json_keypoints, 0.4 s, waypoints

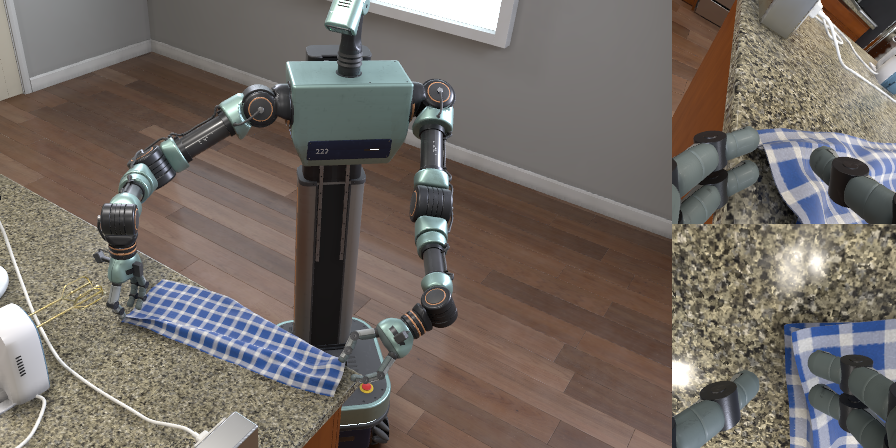R 472 -576 969, 10 -3 -100, -84 53 -10, 30, tips 0 -24 145, 12 23 147, -12 23 147. L 717 -93 969, 28 -87 -40, -66 -48 57, 31, tips 0 25 145, 12 -23 146, -12 -23 146. Camera 1742 -362 2061, -81 17 -56, 17 98 6
{"right": {"points": [460.9, -572.6, 1088.1, 493.3, -589.4, 971.1, 451.4, -563.1, 966.3], "thumb": [0.0, -24.0, 145.2], "index": [11.5, 22.8, 146.8], "middle": [-11.5, 22.7, 146.8]}, "left": {"points": [683.1, 12.0, 1017.3, 700.4, -104.7, 983.6, 734.0, -80.4, 954.7], "thumb": [0.0, 24.6, 145.3], "index": [11.5, -23.1, 146.5], "middle": [-11.5, -23.0, 146.5]}}

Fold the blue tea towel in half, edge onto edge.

{"right": {"points": [455.3, -567.5, 1116.9, 483.8, -584.2, 998.8, 441.2, -557.9, 995.5], "thumb": [0.0, -24.1, 145.4], "index": [11.5, 23.4, 146.5], "middle": [-11.5, 23.4, 146.9]}, "left": {"points": [694.1, 56.5, 1039.3, 709.9, -60.2, 1005.0, 744.7, -36.4, 977.2], "thumb": [0.0, 24.4, 145.2], "index": [11.5, -23.0, 146.5], "middle": [-11.5, -23.8, 146.5]}}
